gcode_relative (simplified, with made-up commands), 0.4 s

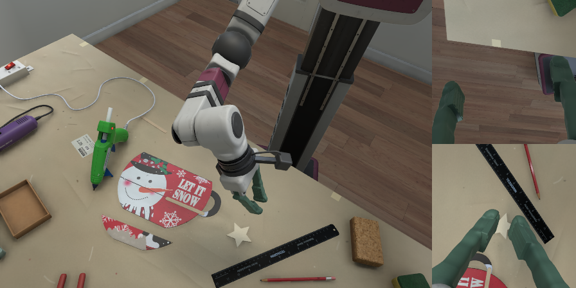R 551 -163 165, 9 46 -88, 98 -21 -1, 14. L 533 383 218, 0 0 -100, 0 -100 0, 100. Camera 850 -210 710, -61 -11 -79, -25 97 6

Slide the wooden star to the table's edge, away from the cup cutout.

T1 G91 G1 X15.0 Y8.8 Z-2.1 A1.5 B-0.3 C-4.5 S13.6
